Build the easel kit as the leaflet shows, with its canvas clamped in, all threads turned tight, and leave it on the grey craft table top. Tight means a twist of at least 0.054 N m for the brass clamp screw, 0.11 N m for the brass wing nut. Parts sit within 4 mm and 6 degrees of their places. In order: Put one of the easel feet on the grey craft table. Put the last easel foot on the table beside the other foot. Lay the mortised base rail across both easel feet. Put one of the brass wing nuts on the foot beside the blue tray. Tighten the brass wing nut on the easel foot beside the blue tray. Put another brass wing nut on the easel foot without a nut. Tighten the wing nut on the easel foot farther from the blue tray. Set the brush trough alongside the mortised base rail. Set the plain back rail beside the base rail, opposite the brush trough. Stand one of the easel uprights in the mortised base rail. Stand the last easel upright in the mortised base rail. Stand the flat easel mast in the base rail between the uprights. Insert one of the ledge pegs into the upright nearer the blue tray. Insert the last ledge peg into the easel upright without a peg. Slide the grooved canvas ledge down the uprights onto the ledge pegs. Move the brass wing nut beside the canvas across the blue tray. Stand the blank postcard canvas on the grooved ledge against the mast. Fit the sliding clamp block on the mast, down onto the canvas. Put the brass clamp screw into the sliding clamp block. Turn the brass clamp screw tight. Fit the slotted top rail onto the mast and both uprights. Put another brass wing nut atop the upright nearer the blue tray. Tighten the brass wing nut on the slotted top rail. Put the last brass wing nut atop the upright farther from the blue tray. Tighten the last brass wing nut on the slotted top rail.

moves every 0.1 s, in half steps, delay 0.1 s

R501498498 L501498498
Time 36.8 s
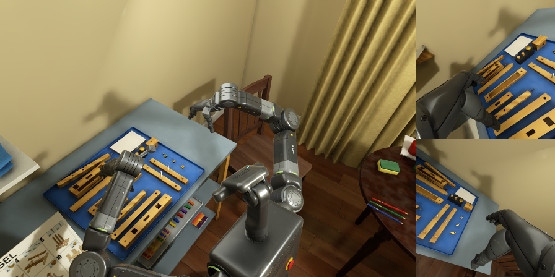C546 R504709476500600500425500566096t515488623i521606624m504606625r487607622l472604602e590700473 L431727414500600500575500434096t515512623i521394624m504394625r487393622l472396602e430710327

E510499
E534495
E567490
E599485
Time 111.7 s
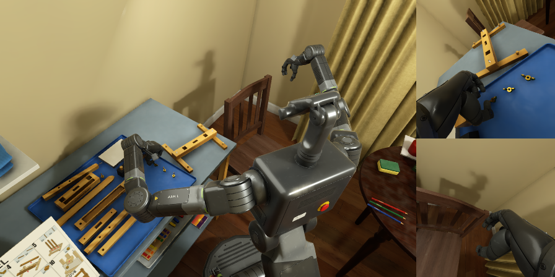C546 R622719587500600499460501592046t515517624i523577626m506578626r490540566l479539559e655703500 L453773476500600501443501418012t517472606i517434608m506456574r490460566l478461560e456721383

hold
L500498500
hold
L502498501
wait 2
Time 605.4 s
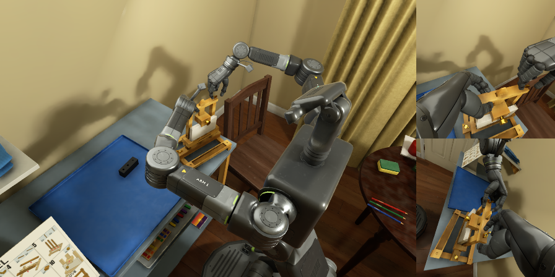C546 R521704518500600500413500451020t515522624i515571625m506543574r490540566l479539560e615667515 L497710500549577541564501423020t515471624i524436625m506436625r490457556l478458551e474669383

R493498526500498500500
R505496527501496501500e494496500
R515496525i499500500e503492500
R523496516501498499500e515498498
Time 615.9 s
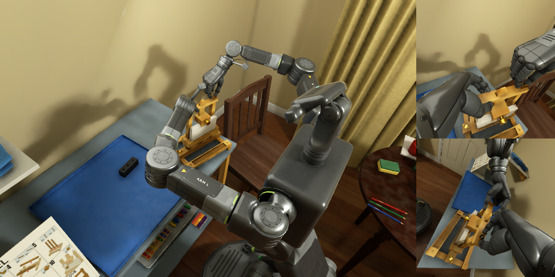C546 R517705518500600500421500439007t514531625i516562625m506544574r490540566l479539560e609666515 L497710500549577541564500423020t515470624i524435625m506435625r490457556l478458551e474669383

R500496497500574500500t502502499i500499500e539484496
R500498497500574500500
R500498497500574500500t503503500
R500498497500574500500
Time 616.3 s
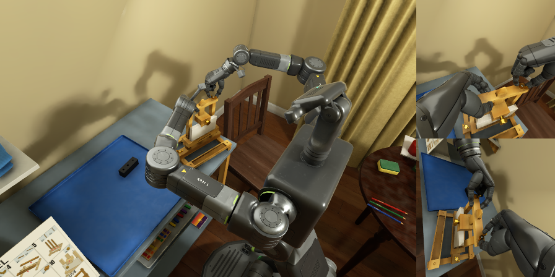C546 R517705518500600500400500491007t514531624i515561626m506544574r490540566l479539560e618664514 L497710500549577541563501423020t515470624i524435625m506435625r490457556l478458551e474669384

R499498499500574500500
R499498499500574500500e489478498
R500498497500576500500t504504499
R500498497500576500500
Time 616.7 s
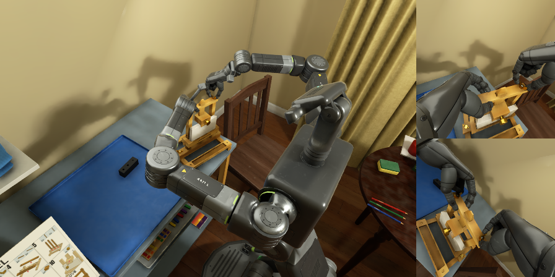C546 R517705519500600500409500541007t513530625i516561626m506544574r490540566l479539560e618661514 L497710500549577541563501423020t515470624i524435625m506435625r490457556l478458551e474669384

R500498497500574500500t506505499
R499498499500574500500
R499498499500576500500t507505499
R500498497500576497500t508506499e433476493 Lt499475490i499514496m499512496
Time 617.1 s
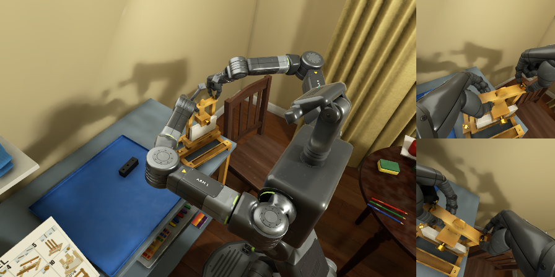C546 R518705519499600500440499580007t512531624i516562626m506544574r490540566l479539560e611658514 L497710501549577541563501423020t515470624i524435625m506435625r490457556l478458551e474669384

R500498497500576497500t510506499i499499499
R500498497500576497500
R500498497500574500500t511507499i499498499
R500498497500548500500t513507499
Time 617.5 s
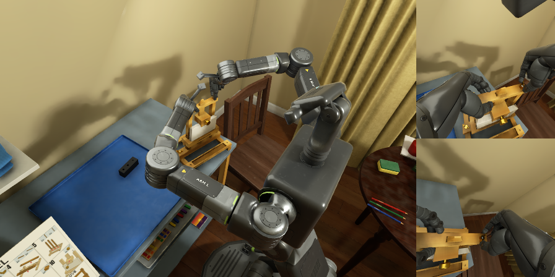C546 R518705519499600500487500599007t510531624i516562625m506544575r490540566l479539560e598654512 L497710501549577541564501423020t515470624i525435625m506435625r490457556l478458551e474669384

Rt514507499
Rt515507499
R501498496499496499500
R500498497500468497500t516508498e521498503
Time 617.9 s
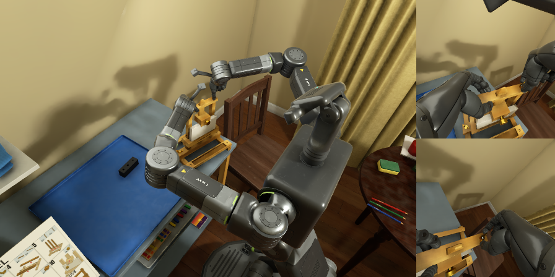C546 R518705519499600501507499600007t511531624i516562625m506544575r490540566l479539560e593654511 L497710501549577541564501423020t515470624i525435625m506435625r490457556l478458551e474669384

R499498499500440497500t516508498i498497500
R500498497499422499500t515508498
R500498497499422499500t513507498
R498498496500448500500i499497499
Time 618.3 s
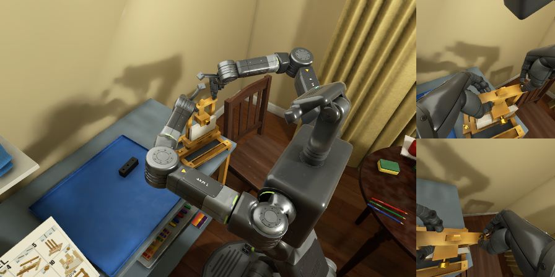C546 R518705519500600500472500596005t518533624i515562626m506544575r490540566l479539560e602655513 L496710501549577541564501423020t515470624i525435625m506435625r490457556l478458551e474669384

Ri499497499
Rt506505498
R494496495t505504498
Rt504504499i499499499
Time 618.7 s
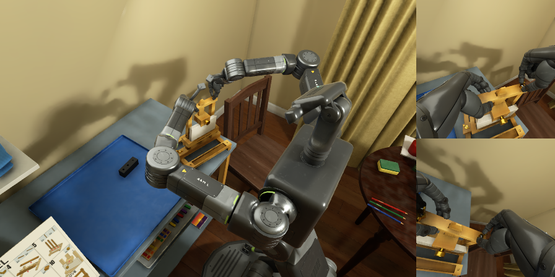C546 R518705519500600501451499587003t522534624i515560626m506544575r490540566l479539560e608657514 L496710501549577541564501423020t515470624i525435625m506435625r490457556l478458551e474669383

Rt503504499
Rt502503499 L507508498
Rt501503499 L507508501
Rt500503499i499501500 L507508501
Rt500503499
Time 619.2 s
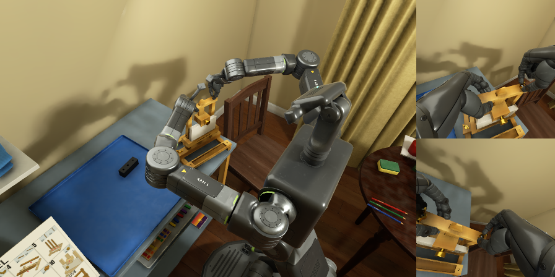C546 R518705519500600501451499587003t520534624i516559625m506544575r490540566l479539560e608657514 L496710501549577541564501423020t515470624i525435625m506435625r490457556l478458551e474669384

Rt500502500i500502501
Rt500502500
Rt500502500i500501500
R500496497500496500500t500499500i500502500 Lt500481494i498511497m500510497
R500488497500480500500t500495500i500505500e517498499 L504506498t500494498i499504499m500503499
R500474497500466500500t500494500e528496499 L504504498t500501500i500499500m500499500
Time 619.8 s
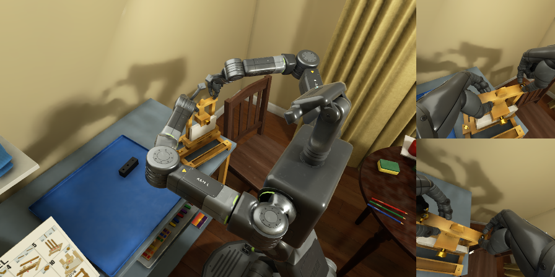C546 R517705519500600501451499587004t516533624i516562625m506544575r490540566l479539560e608657514 L497710501549577541564501423020t515470624i525435625m506435625r490457556l478458551e474669384

R501448499499470499500t499495500i499503500e523486496 L504502498t500501500
R501432499500484500500 L506498497t500501500i500498500m500498500
R501448496t499499500 L506492497t500501500i500497500m500497500
R500478494 L503484497t500505500i500494500m500494500r500501502l500501501
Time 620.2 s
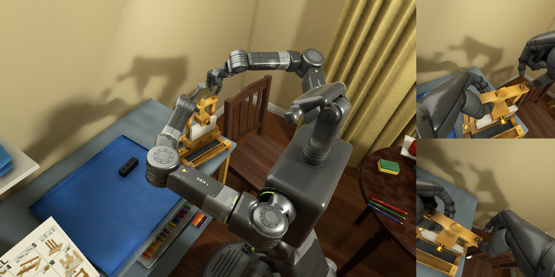C546 R517696519500600500436500577013t516527624i515566626m506544575r490540566l479539560e612655513 L497710501549577541564500423025t515473624i525433625m506433625r490457556l478458551e474669384

L500464497t500506500
L500448497r500502506l501502505
L500446497i499499500r500501504l501501504
L501456496r500503504l501501506e504476504
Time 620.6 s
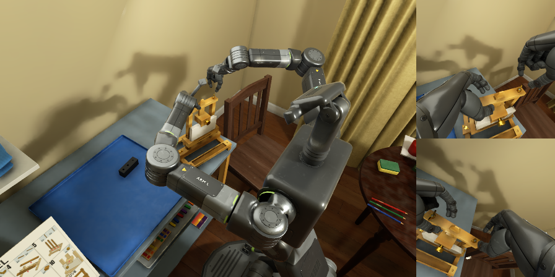C546 R517694519500600500436500576013t515527624i515566626m506544575r490540566l479539560e612654513 L497704501549577541564500423036t515478624i525428625m506427625r490458559l478460553e475666384

L501472496r500502504e503482500
Ll500501503
hold
Lr500499501l500500501
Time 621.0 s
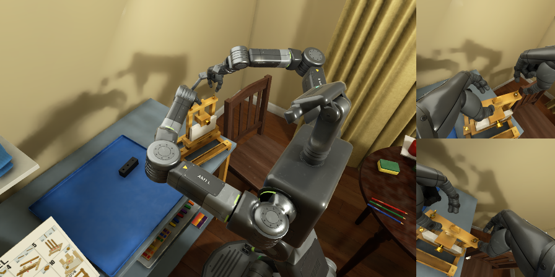C546 R517694519500600500436500577013t515527624i515566626m506544575r490540566l479539560e612654513 L497698501549577541564500423037t515479624i524427625m506427625r490461564l478461559e475663384

Lr500499501
Rt500499500i500502500 Lr500499501
Rt499491502i500512502m499501509
Rt499477502i503526502m498514534
Rt500470500i507533499m497543547
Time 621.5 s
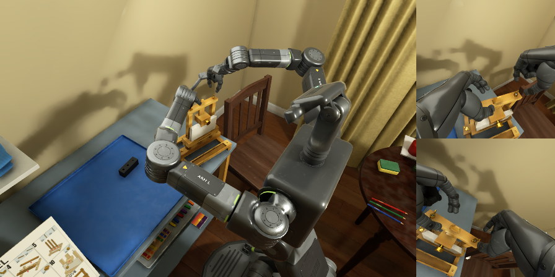C546 R517694519500600500436500577022t515522626i515574627m506544581r490540566l479539560e612654513 L497698501549577541564500423037t515479624i524427625m506427625r490460566l478461559e475663384

Rt501471497i505526497m499557538
Rt501481496i506514496m502542515
Rm503523501
Rm502510499
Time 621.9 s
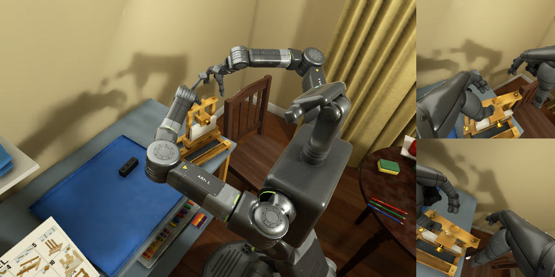C546 R517694519500600500436500577096t515490624i522603625m505598626r490540566l479539560e612654513 L497698501549577541564500423037t515479624i524427625m506427625r490460566l478461559e475663384

hold
hold
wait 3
R503514500496498504500t500507502i500501500m500498500 L494496483501500499500t500499500i500501500m500502500
R507536504489496509500t500513502i500495500m500493500 L484496464503500494500t500496500i500505500m500505500
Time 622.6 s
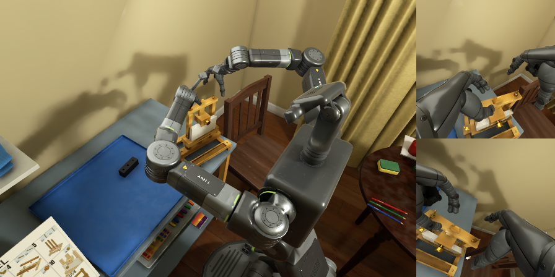C546 R517694519500600500436500577096t515487623i524602626m506606625r490540566l479539560e612654513 L497698501549577541564500423037t515479624i524427625m506427625r490460566l478461559e475663384

R513570509478496518500t499517501i500491500m500488500 L472502436505498491500m500505500
R518596513468498525500i500490499m500488500 L466516416507496490500t500496500i500505500m500504500e460518417
R521616522460500528500t500510499i500491499m500488500e569566499 L463546414508496488500t500497500e462538408
R521620527457502529500t500511500i500490500m500488500e559556495 L469574428509496487500t500499500i500501500m500502500e472554425
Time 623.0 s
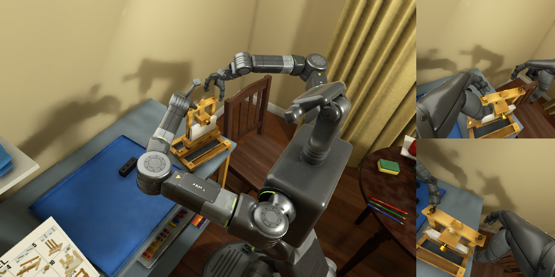C546 R519707520489598486434503575075t515504624i523592626m506595625r490540566l479539560e620663514 L492699490552573544565499424028t516475624i524432625m506432625r490460566l478461559e469665372

R521624533461504527500t500515500i500488500m500488500e544548494 L476598453508496488500t500490498i499505499m500506498r500500498l501500498e484568452
R521626533467506524500t500513500i500488500m500488500e527546495 L481614477505498491500t499500500i500501500m500501500r500500501l501500500e495572479
R525626529473506527500t500510500i500488500m500488500e521542495 L484622494t500492499i500504499m500503499r500500499l500500499e503570497
R528618517480504528500t500508500i500488500m500488500 L486616501503502497500t500504501i501498501m500497501r500500501l500500501
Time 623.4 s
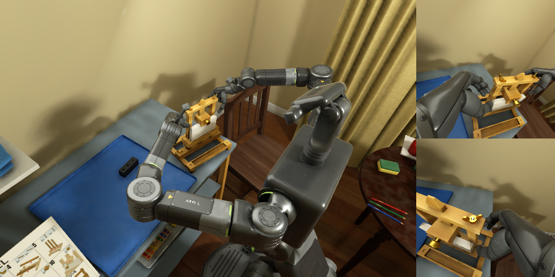C546 R522732526472588461434511574045t515519624i523578625m506579625r490540566l479539560e629673513 L487718481556566549567498426018t515469623i523436625m506437624r490460565l479461559e465678361

R531592504487504526500t500499500i500499500m500499500 L490592499t500503501
R527564495492504523500t501505499i500497499m500497499r500500498l500500498 L493566499
R522542491494502521500t500502500i500497500m500496500r500501500l501500500 L494550497i500499500
R521542489494502519500t500501500i500497500m500498500r500501500 L494550500501502501500
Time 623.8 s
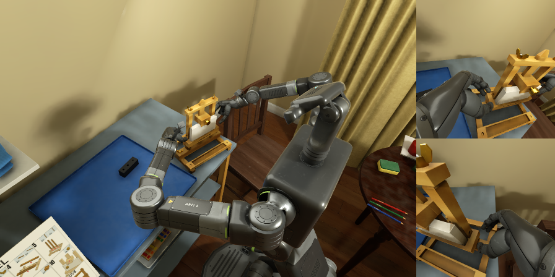C546 R527751528456576453434508575032t515524624i523571625m506572625r490540566l478539559e633680512 L485737481558565549566498425023t515472624i524434626m506434625r490460566l479461559e466689362

R522540491495502517500i500501500r500500501l500500501 L494556500
R521534489495502517500t500501500i500499500m500499500 L492564503e512524522
R522528488495502517500t500505499i500497499m500496499r500500499l500500499 L493576502503500500500
R517518488498502514500t500501500i501500500m500499500r499500500l501500500 L493568502
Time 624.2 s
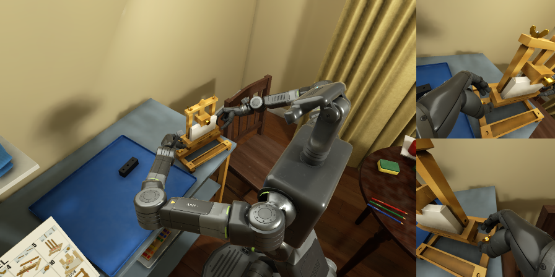C546 R531759526446568451434503575028t515526624i523568625m506569625r490540566l479539559e638689509 L483749482558565549565499424024t515473624i524434626m506434625r490460566l479461559e468694365

R508508491t500504500i500498500m500498500r500500499l500500499 L494556500
Rt500499501i500500501m500500501r500500501l500500501 L494532500
Rt500502500i500499500m500498500r501500500l500501500
Rt500498500m500501500r500500501l500500501
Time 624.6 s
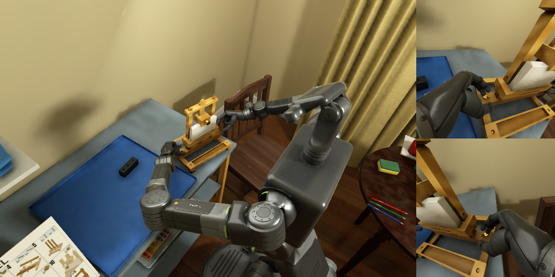C546 R533762525441564450435500576022t515529624i524566625m506566625r490540565l479539559e641694506 L483761482558564550565500424024t515473624i524434626m506434625r490460566l479461559e471701367

hold
Rm500501500
L501498499
R494496495 L510498504501502501500
